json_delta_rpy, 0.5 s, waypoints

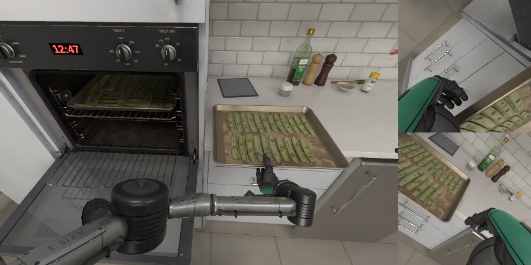R 370 -463 1101, 0 0 -100, 100 0 0, 96, tips 15 -12 123, 21 104 125, 4 106 125, -13 107 122, -28 104 102. L 492 -181 939, 100 3 -1, 1 0 100, 57, tips 15 -11 124, 21 -83 126, 4 -82 125, -12 -83 122, -27 -85 109. Camera 97 5 1427, 74 5 -67, 6 -100 0

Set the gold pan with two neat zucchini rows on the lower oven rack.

{"right": {"position": {"x": -0.2, "y": 0.1, "z": -0.5}, "thumb": {"thumb_x": -0.1, "thumb_y": 0.3, "thumb_z": 0.1}, "index": {"index_x": 0.0, "index_y": 1.0, "index_z": -0.4}, "middle": {"middle_x": 0.0, "middle_y": 0.0, "middle_z": -0.1}, "ring": {"ring_x": 0.0, "ring_y": -0.4, "ring_z": 0.1}}, "left": {"position": {"x": 52.2, "y": -0.5, "z": -1.8}, "rotation": {"roll": 0.0, "pitch": 0.0, "yaw": -0.2}, "thumb": {"thumb_x": 0.1, "thumb_y": 0.1, "thumb_z": 0.0}, "index": {"index_x": 0.0, "index_y": -0.1, "index_z": 0.0}, "middle": {"middle_x": 0.0, "middle_y": 0.3, "middle_z": 0.0}, "ring": {"ring_x": 0.0, "ring_y": 0.2, "ring_z": 0.0}}}
